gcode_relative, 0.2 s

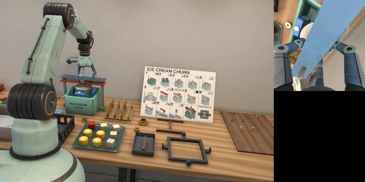R 568 -73 185, 0 1 -100, 98 -20 0, 57, tips 0 -47 147, 25 17 146, -27 17 145. Base. Camera -745 -293 679, 92 -6 -39, -4 -100 5

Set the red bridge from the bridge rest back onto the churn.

G91 G1 X0.3 Y0.2 Z-5.2 A0.0 B0.0 C0.0 S42.0
